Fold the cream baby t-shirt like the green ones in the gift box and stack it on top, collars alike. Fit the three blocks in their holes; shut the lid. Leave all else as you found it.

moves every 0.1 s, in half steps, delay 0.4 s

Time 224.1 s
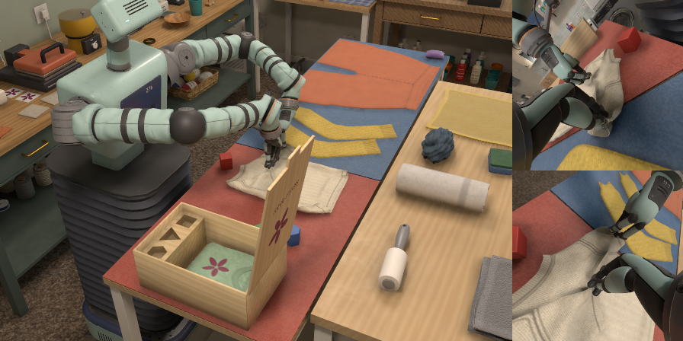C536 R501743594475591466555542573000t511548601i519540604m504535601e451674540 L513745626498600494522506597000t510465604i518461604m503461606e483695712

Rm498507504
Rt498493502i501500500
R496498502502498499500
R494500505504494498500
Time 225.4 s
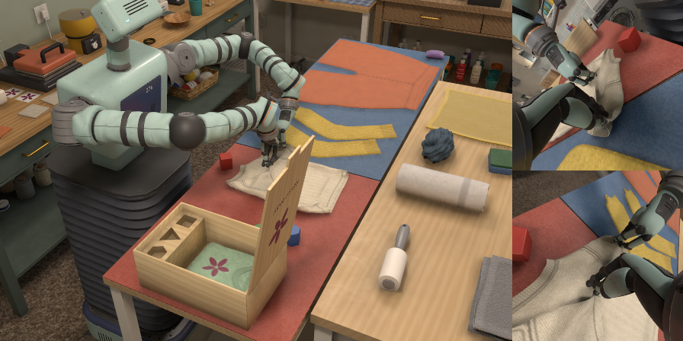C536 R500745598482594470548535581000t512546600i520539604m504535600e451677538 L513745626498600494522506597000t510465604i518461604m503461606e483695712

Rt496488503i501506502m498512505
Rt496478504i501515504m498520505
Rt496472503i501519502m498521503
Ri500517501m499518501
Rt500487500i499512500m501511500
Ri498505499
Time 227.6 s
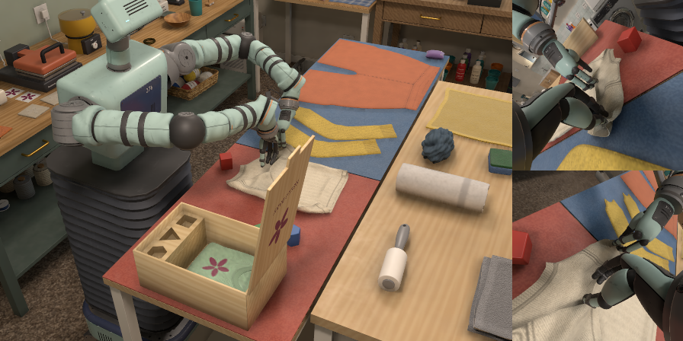C536 R500742599483594471547534581030t512518605i518561606m504560605e451676539 L513745626498600494522506597000t510465604i518461604m503461606e483695712

R498474492503502494500
R502474486503504494500
R506474477503506494500
R510474468505506493500
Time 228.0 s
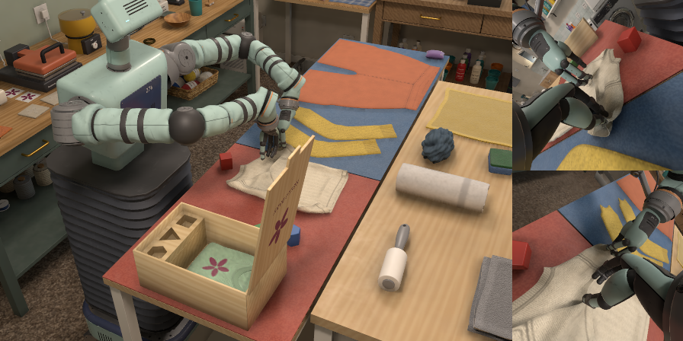C536 R501736600483594471547534581030t513518605i518561606m504560605e450673539 L513745626498600494522507597000t510465604i518461604m503461606e483695712

R512474462507506492500
R514476454504506491500e490492467
R517476450504504491500e487492466
R520478447505504493500
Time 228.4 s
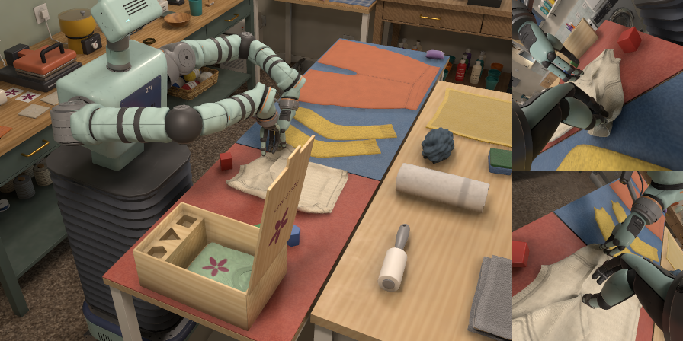C536 R502731596487596474552529581030t513518605i518561606m504560605e449670533 L513745626498600494522507597000t510465604i518461604m503461606e483695712

R519482445507506492500
R518486443506506490500
R519490445504506491500
R516492449504506491500
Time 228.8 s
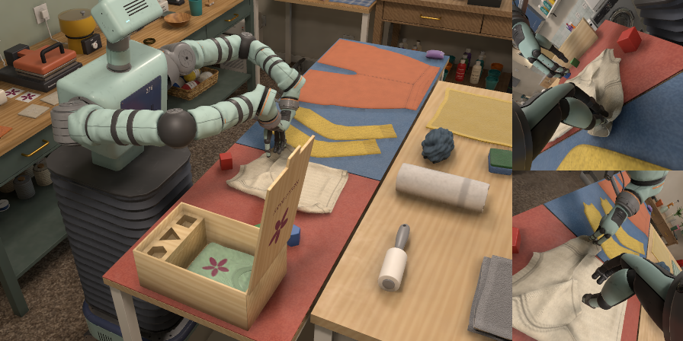C536 R506726587492597478556522580030t513518605i518561606m504560605e446668525 L513745626498600494522507597000t510465604i518461604m503461606e483695712

R513494452504504491500
R513496455504504491500
R512500458504504491500
R512500458504502491500
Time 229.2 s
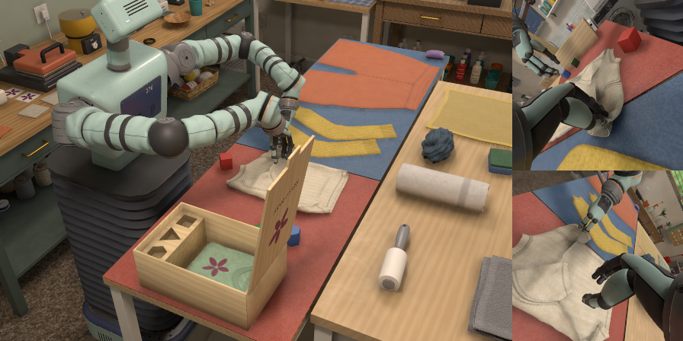C536 R511724575498599483561515578030t513518605i518561606m504560605e442670517 L513745626498600494522506597000t510465604i518461604m503461606e483695712

R512500458504502491500
R512502458504502491500
R509504461504502491500
R508504464503502492500
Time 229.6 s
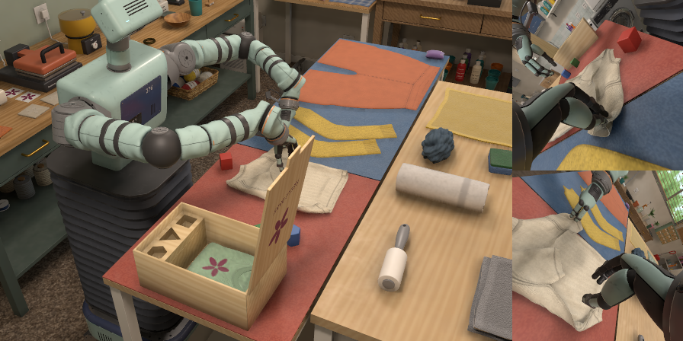C536 R515724565504599487564508576030t513518605i518561606m504560605e439673511 L513745626498600494522507597000t510465604i518461604m503461606e483695712

R508504464503502494500
R507504467503502494500
R507506469503502494500
R506506472503502494500
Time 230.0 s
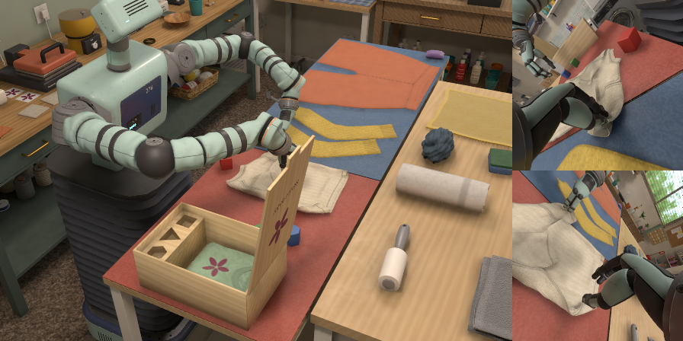C536 R518725556510599490566501576030t513518605i518561606m504560605e436677506 L513745626498600494522507597000t510465604i518461604m503461606e483695712

R505506475502502495500
R504506478502502495500e495508496
R503506480
R501502488501500497500
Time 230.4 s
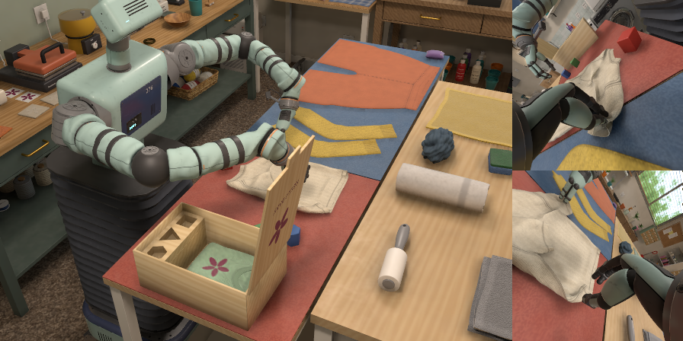C536 R521727550514599492567496575030t513518605i518561606m504560605e434680504 L513745626498600494522506597000t510465604i518461604m503461606e483695712

hold
hold
hold
hold
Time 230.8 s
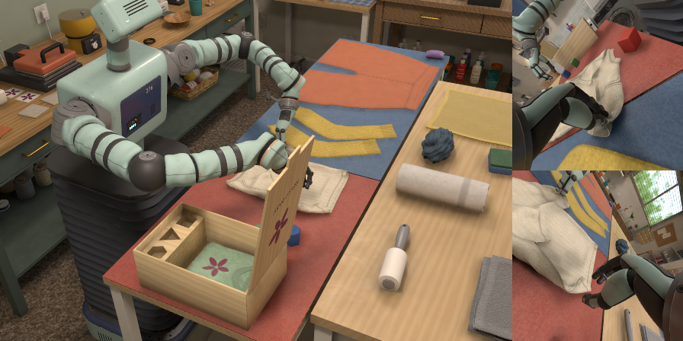C536 R522729545517598493567493574030t513518605i518561606m504560605e433682503 L513745626498600494522506597000t510465604i518461604m503461606e483695712

R495502503498498501500t500498500i500502500m500502500
R495510507
R494518510496496502500
R492522511496494505500
R492526511496494505500
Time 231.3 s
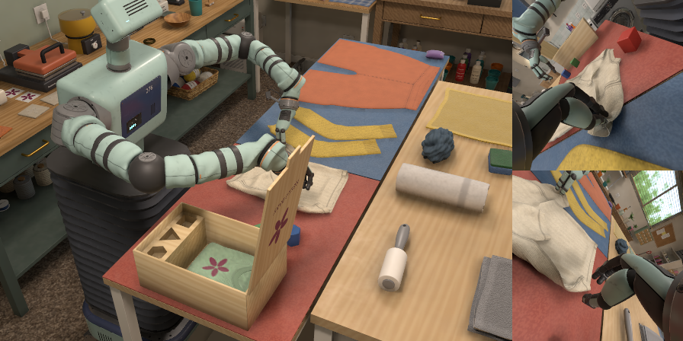C536 R522730545517598493567494574031t513518605i518561606m504561605e433682503 L513745626498600494522506597000t510465604i518461604m503461606e483695712

R493530508495494503500
R494532505496494502500
R495532503
R494528501498498501500
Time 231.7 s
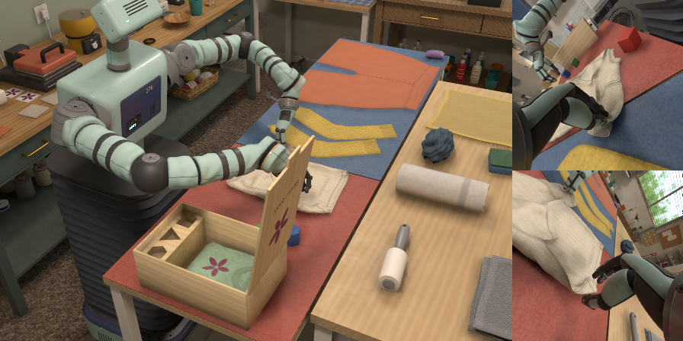C536 R521735548515598491564497577034t512516605i518563606m504562605e434684505 L513745626498600494522506597000t510465604i518461604m503461606e483695712

R494526501
R496520500500500500500
R497514499
R497508499
